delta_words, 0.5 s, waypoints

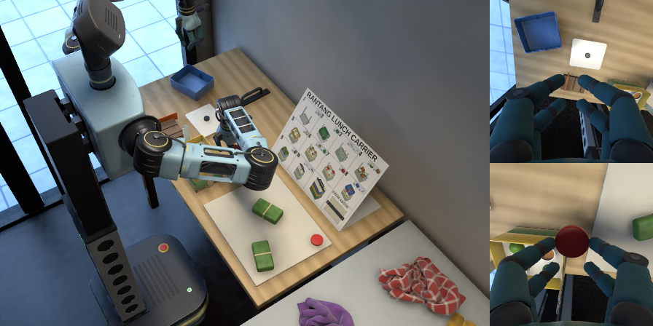R -53 1346 1135, -3 100 4, 62 5 -78, 39, tips 19 -26 131, 19 28 131, -19 25 131, -19 -24 131. L -194 1166 1493, 0 100 0, 68 0 -74, 15, tips 19 15 131, 19 -15 131, -19 -15 131, -19 15 131. Base. Camera 2312, 0 78 63, 100 0 0

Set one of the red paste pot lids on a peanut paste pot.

R left 120 up 10 away 40 ccw 25 close 16t500503499i500496499m500499500r500500500 L open 1t500501500i500500500m500500500r500500500 B499499500
